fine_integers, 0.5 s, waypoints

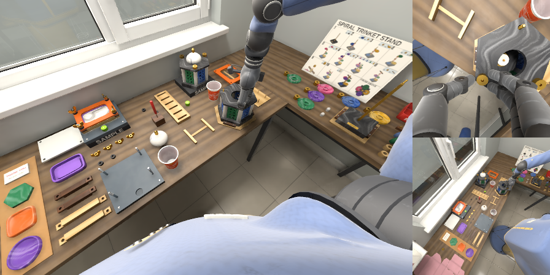R 603 -277 158, -1 1 -100, 84 -53 -1, 27, tips 0 -25 176, 15 24 178, -15 24 179. Base. Camera 125 -20 649, 55 -10 -83, -19 -98 0
60321,-27677,15783,-27460,-15114,37,2664,0,-2495,17620,1517,2396,17817,-1517,2441,17852,0,0,0

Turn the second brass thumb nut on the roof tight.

60300,-27663,15722,-27822,-14377,43,0,0,-1516,17699,1517,1471,17821,-1517,1319,17856,6,5,7
